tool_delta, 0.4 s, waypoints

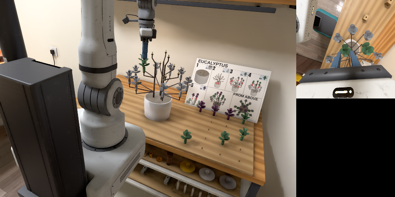R -2 253 887, 0 100 0, -8 0 100, 29. Base. Camera 1466, 3 48 88, 100 -5 0

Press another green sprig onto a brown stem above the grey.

R490455480501500499500 B500500500
